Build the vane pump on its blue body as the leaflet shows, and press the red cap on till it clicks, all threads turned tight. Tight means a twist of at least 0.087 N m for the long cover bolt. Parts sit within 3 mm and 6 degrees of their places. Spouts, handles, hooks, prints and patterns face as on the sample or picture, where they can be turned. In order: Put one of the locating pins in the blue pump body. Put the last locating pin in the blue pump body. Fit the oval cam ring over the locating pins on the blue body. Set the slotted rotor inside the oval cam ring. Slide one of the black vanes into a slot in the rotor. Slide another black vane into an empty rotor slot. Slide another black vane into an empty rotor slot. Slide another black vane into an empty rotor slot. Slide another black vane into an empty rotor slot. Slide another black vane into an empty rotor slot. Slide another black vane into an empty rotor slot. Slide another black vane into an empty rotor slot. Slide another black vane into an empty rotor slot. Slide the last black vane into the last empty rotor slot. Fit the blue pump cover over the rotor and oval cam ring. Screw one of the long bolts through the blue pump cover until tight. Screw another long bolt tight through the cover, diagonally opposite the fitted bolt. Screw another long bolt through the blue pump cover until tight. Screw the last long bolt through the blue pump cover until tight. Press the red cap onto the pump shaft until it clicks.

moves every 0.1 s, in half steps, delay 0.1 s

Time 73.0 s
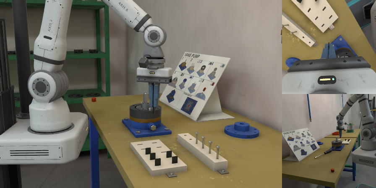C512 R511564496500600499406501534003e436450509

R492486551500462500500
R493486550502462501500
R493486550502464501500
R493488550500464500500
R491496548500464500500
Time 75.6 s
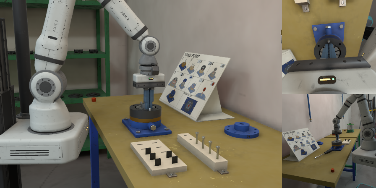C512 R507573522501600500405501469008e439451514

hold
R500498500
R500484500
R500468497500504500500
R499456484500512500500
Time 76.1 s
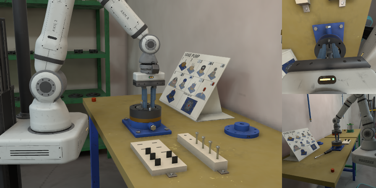C512 R507572522501600500405501469020e438451514

R499454467500522500500
R499470454500530500500
R498490449500534500500
R499504447499536502500
R499510447499538502500
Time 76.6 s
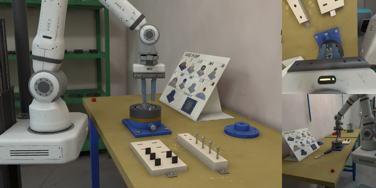C512 R507563512501600500400501493020e431449512

R499512447500538500500
R501510446498536499500
R499510444498536499500
R499512447500538500500
R499512447500538500500
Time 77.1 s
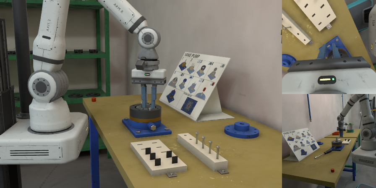C512 R507566497501600500404501528020e434450509

R499510447499536502500
R498510446499536502500
R501510446498536499500
R501510446498536499500
R499510447500538500500
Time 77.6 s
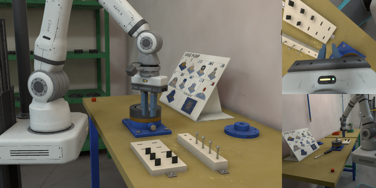C512 R507569484501600500417501556020e438451505

R499512447500538500500
R499512447499536502500
R499510447497536500500
R501512446498536499500
R499518447500536500500
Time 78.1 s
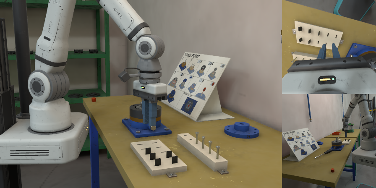C512 R507572468501600499444501583020e443452499

R499528447500536500500
R499546457500530500500
R498560469500522500500
R500554483500512500500
R500538493
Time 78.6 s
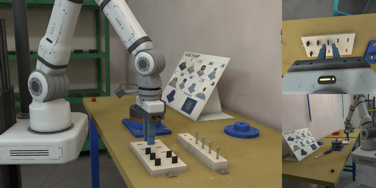C512 R507582457501600500467500594020e451457491

R500520500
R499506502
hold
hold
R500500500497500500480
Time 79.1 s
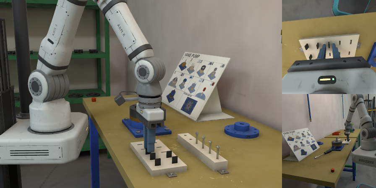C512 R507587456501600500469500595020e454458488

hold
R500500500500500500500
hold
hold
hold
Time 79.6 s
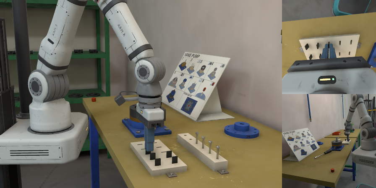C512 R507588456501600499469501595003e454458489

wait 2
R500484500
R500466503500502500500
R501444516500506500500
R502432531500512500500
R504440555500522500500
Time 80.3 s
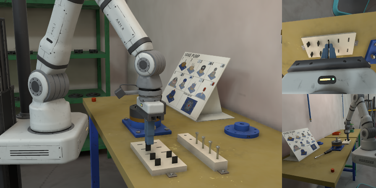C512 R507581458501600499471501596003e450456492

R505456576500530500500
R506468589502534501500
R506474592503536500500
R506476592501538498500
R505476594500538500500
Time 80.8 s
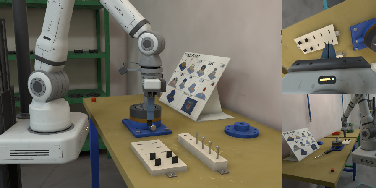C512 R508569478501600499497501600003e440451503

R505476594502536501500
R506478592503536500500
R508478590501536498500
R508476593501536498500
R508478593502536501500
